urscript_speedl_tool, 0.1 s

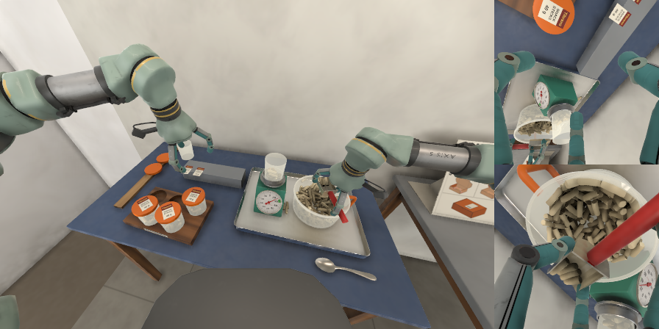R 299 434 374, 11 95 29, -96 17 -20, 89, tips 0 -11 147, 68 41 144, -54 42 145. L -171 299 405, 6 96 26, -71 -14 69, 97, tips 0 56 147, 49 -28 147, -49 -28 147. Base. Head 0 40. Camera 1368, 0 65 76, 100 0 0

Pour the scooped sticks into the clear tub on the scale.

speedl(in_tool([-0.037, -0.059, -0.018, -0.41, -0.42, -1.24]), a=5) # right
rq_move(122) # right
set_thumb([0.000, 0.000, 0.000]) # right
set_index([0.000, 0.000, 0.000]) # right
set_middle([0.000, 0.000, 0.000]) # right
speedl(in_tool([-0.003, -0.002, 0.000, 0.00, 0.00, 0.00]), a=5) # left
rq_move(80) # left
set_thumb([0.000, 0.000, 0.000]) # left
set_index([0.000, 0.000, 0.000]) # left
set_middle([0.000, 0.000, 0.000]) # left
set_base([0.000, 0.000, 0.00])
set_head([0.00, 0.00])
